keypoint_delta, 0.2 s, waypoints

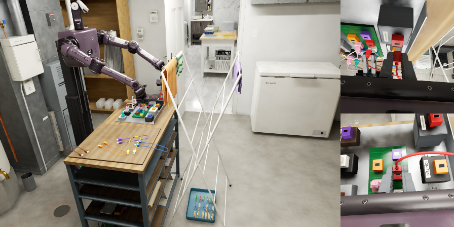R -224 782 1874, 16 72 67, 98 -1 -22, 15. L -104 742 1979, -17 72 -68, 97 0 -24, 15. Base. Camera 848, -2 43 90, 100 4 0

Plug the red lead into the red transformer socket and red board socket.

R499509500515501497486501504 L499509500486500503515500496 B500500500
